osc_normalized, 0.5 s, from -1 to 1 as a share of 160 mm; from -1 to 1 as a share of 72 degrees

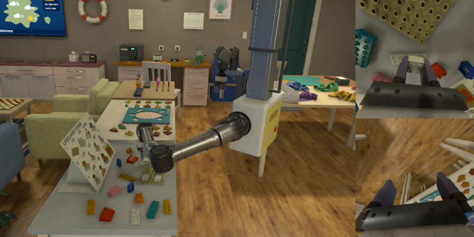R 420 -420 292, 0 0 -100, 0 100 0, 94. L 494 345 49, 0 0 -100, 67 75 0, 30. Base. Camera -439 1446 832, 51 -78 -36, -83 -56 2

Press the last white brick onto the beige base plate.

[0.000, 0.000, 0.000, 0.000, 0.000, 0.000, -1.00, -0.400, 0.384, -0.025, 0.000, -0.007, -0.234, 0.99, 0.000, 0.000, 0.000]
